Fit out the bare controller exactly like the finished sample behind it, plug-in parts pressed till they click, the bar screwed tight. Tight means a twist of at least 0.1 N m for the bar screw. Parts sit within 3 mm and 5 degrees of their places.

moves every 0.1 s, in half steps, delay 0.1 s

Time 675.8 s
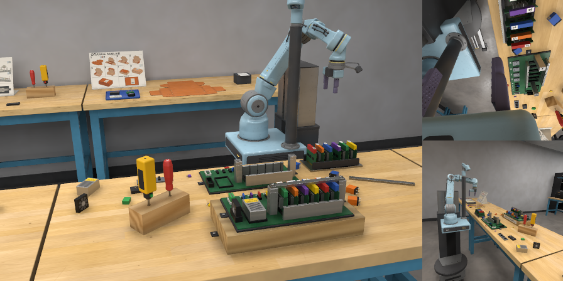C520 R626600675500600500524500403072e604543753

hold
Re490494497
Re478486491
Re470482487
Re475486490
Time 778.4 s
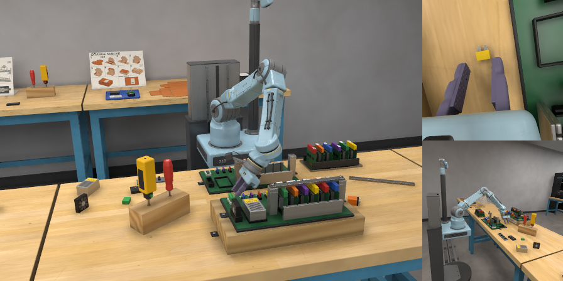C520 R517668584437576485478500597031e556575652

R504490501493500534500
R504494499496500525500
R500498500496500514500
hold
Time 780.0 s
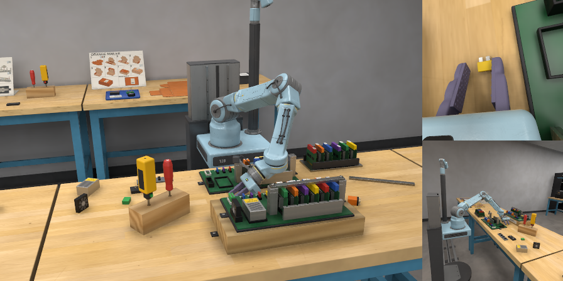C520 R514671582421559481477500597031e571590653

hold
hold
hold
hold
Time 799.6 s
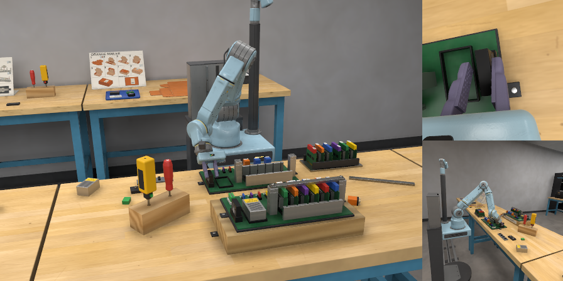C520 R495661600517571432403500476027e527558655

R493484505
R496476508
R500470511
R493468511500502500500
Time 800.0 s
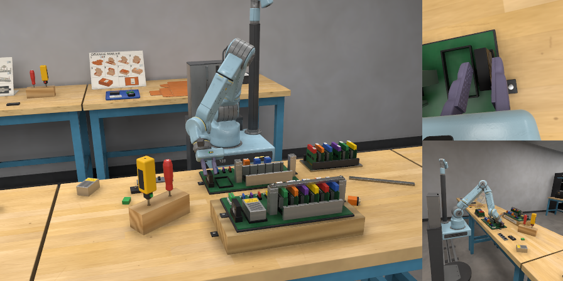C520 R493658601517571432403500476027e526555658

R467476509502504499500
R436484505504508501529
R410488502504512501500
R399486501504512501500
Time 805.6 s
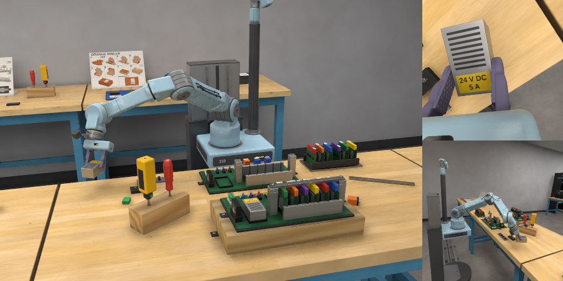C520 R386648600487582444403500523047e466584648

R608490505499488498500
R612494505499486498500
R610498506500488500500
R614500505500488500500
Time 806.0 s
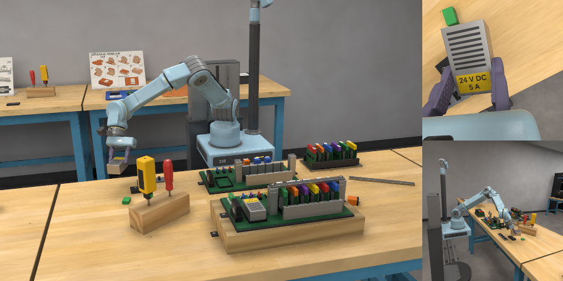C520 R409646602492582443401500514047e482570649

R614500505502486499500e572458513
R612500505501486497500e571462515
R612500505499488498500
R613500507500488500500
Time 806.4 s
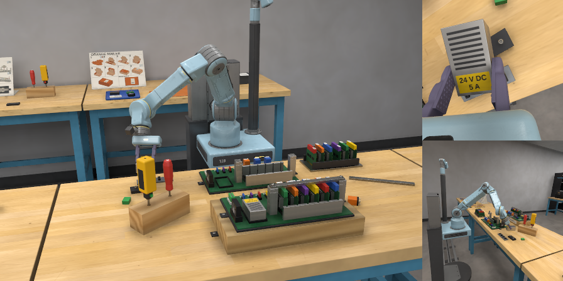C520 R430646603497582443400500505047e498561652

R612498505500486500500
R614500505500486500500
R612500505499486498500
R612498505499488498500
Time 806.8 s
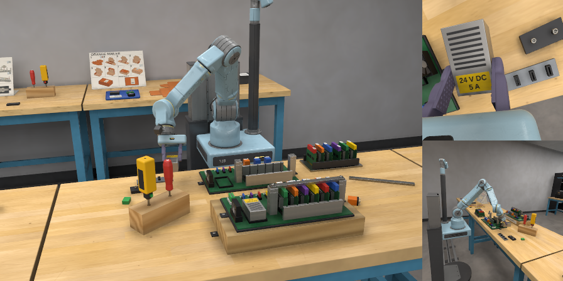C520 R458646604503582443400500494047e512553659

R610500506502488499500
R612502505502486499500
R612502505500486500500
R608504505500488500500
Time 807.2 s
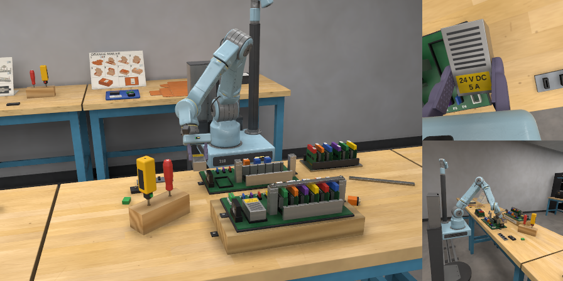C520 R483646606509582444401500484047e524547667

R591508504499490498500e546496522
R572516505499492498500e539504508
R541530503
R517544500500498500500
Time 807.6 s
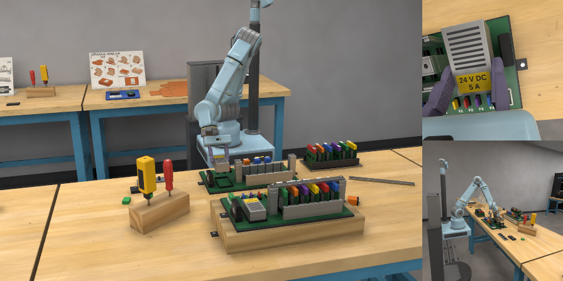C520 R501649607513582444403500478047e534546672

R506548498
R500536500
R499520503
hold
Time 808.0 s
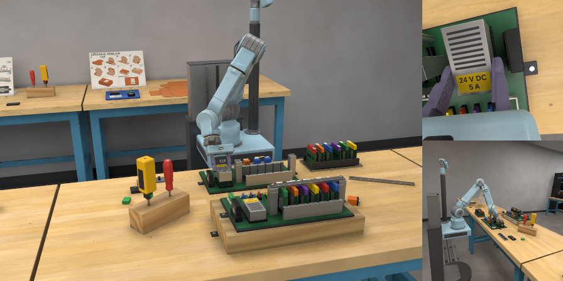C520 R502658607513582444403500477047e537552664

hold
hold
R503508501
R503514503499498498500
R501512504
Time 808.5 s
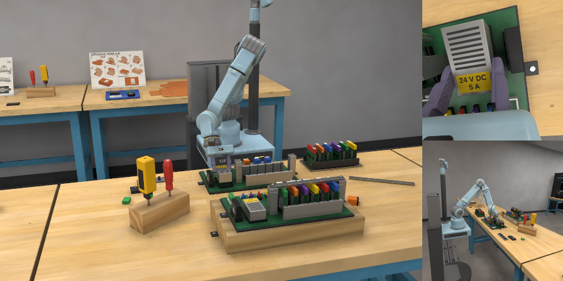C520 R502659607513582444403500477047e537553663

R499508503500500500500
R500506500
R502506499
R500504500
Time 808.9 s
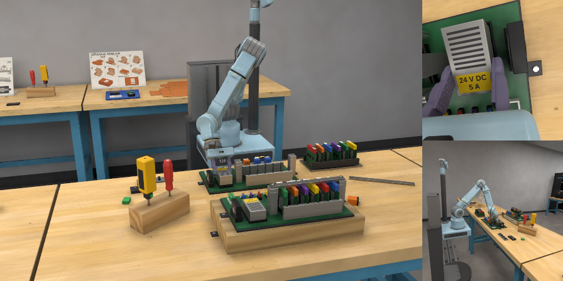C520 R502662607514582444403500477047e538555661

R500506500
R500508500
R500512500
R500514500
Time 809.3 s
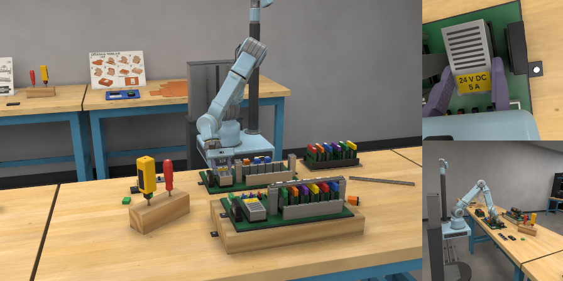C520 R502662607514582444403500477047e538555661

R501514502
R501516502
R501518502
R501520502
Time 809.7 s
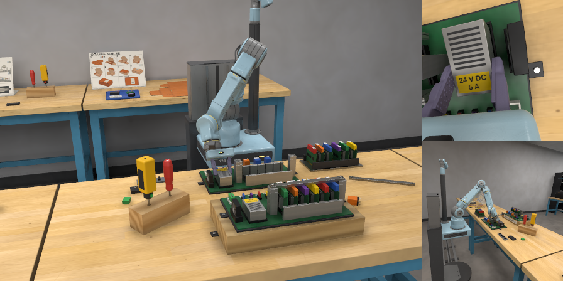C520 R502662607514581443403501477047e538556660

hold
R501518502
hold
R501512502
R501502502
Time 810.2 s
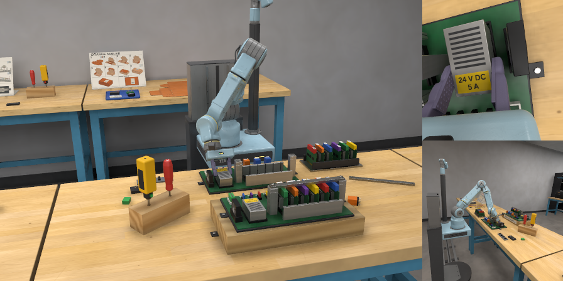C520 R502663607514581444403501477047e538556660

R499492503
R499484503
R500482500
R499488498
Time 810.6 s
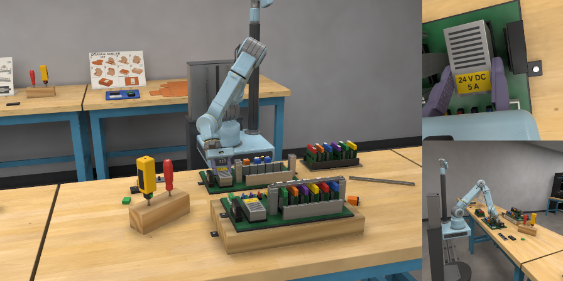C520 R502662607514582444403500477047e538555662

hold
hold
hold
R501502497490500495500
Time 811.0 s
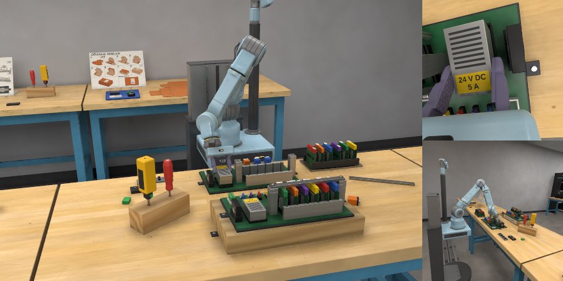C520 R502660607514582444403500477047e537554663

R502506495482502491500
R501508496485502495500
R501506497
R500506500
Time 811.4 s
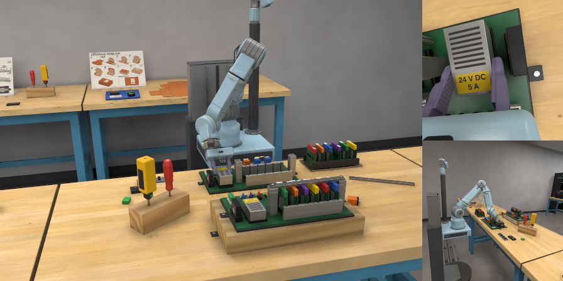C520 R502661606516576437403502478047e537556660

R500506500
R500506500
R500506500
R500504500
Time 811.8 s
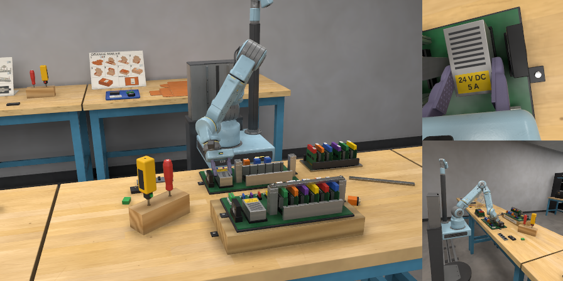C520 R502663606516576437403502477047e537557658

R501504502
R501504502
R500506500
R500506500
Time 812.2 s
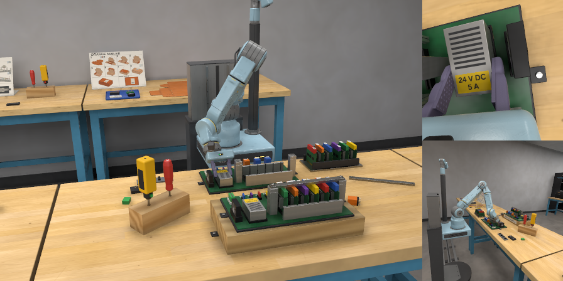C520 R503664606516576437403502477047e537558658

R500506500
hold
hold
R500502500
R500502500504500501510
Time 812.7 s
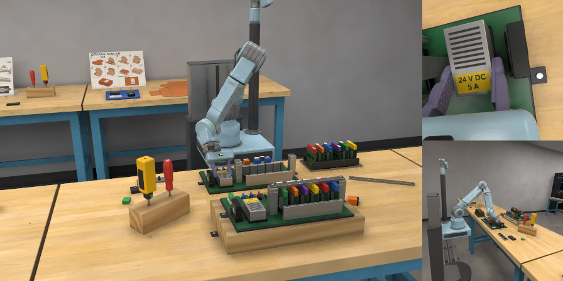C520 R502664606516575436403502477047e537559657

R500502500503500501509
R500500500
hold
hold
R496496501
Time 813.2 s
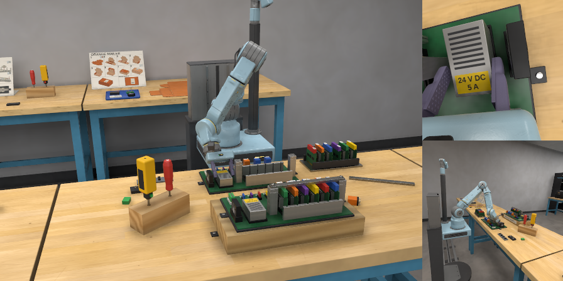C520 R502664606516576437403502477056e537559657

R492492501
R492484503
R498478505
R499474509
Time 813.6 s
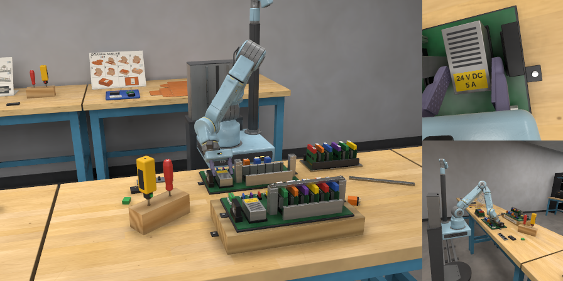C520 R501663606516576437403502477056e536557658

R497468510
R498454505
R496446501501498502488
R487450494506492504500
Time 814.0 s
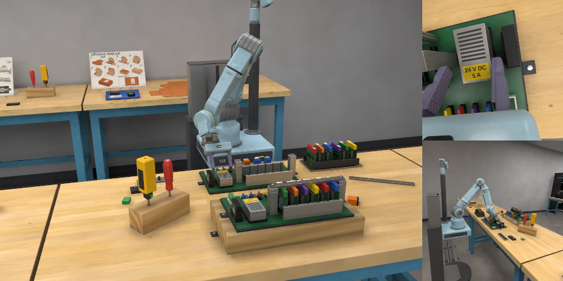C520 R501655608516576437403502477056e534550666

R474460486510486505500
R456476477517478507500e447490499
R443488471522472509500e443506477
R431494467523466511500
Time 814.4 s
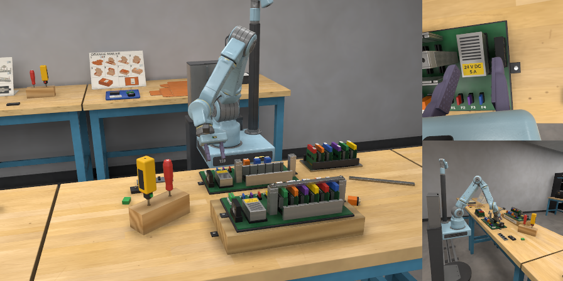C520 R496646605519581445406500467044e527545671

R428500464525462512500
R419504463529460515500
R412504461528458520500
R409504458527456522500
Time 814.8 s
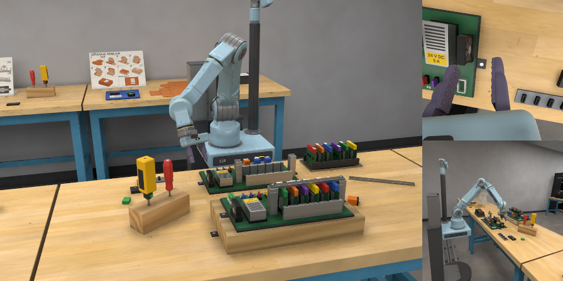C520 R479645597523592467418500442044e517552660

R404504455526454525500
R404504455523454528500
R403500453519454531500
R404500451518454532500
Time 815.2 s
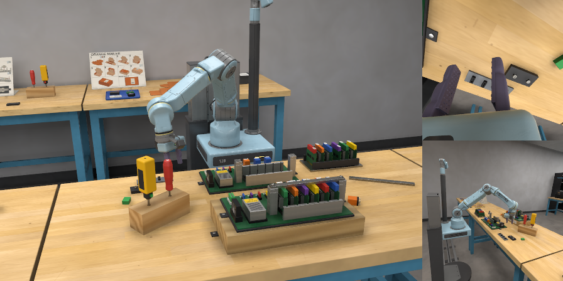C520 R461646589515598489439500421044e506566646

R404502449514454533500
R404502449512454534500
R406506450507456533500
R417514455504460530500
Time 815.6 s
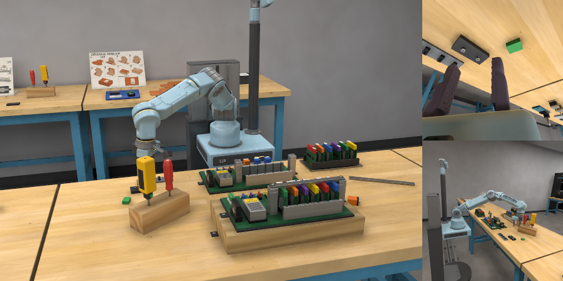C520 R437646577488599504474500403044e494582638

R437524465502470523500
R459538474500480517500
R480552486499488509500
R494558494
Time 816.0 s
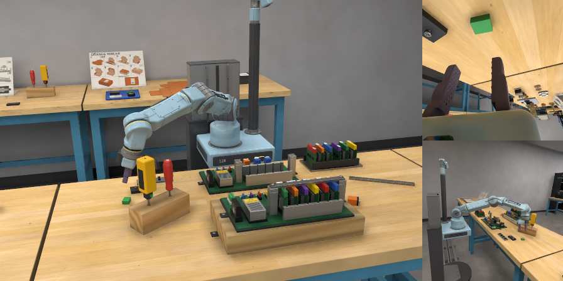C520 R423651569471596501497501400044e486595634

R497548497
R499536498
R500516500
hold
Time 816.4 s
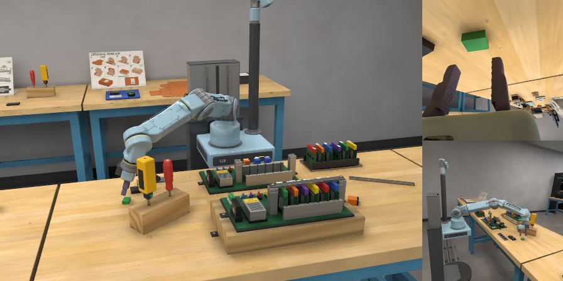C520 R422662568470595500499500400044e486599633

hold
hold
R496518501500506500500
R492536503500512500500
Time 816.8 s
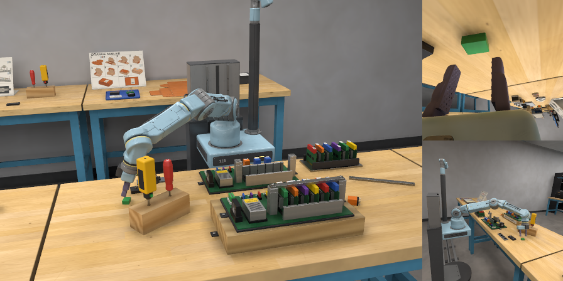C520 R422663569469595500499500400044e486599633

R491540503500510500500
R492532503
R497520503
R499510504
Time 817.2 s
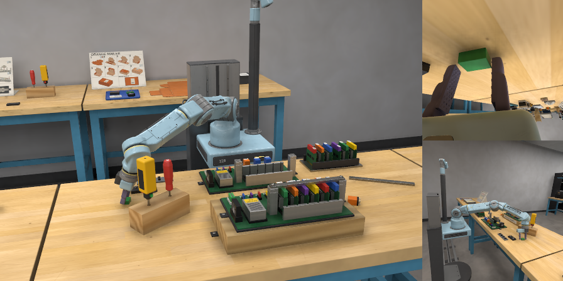C520 R420671569470595502493500400044e484605631

hold
hold
hold
R500500500500500500460
R500500500500500500460
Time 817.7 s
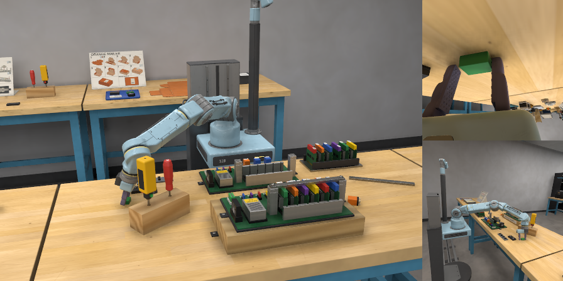C520 R420671570470595502493500400044e485604631

R500500500500500500460
R500500500500500500465
hold
hold
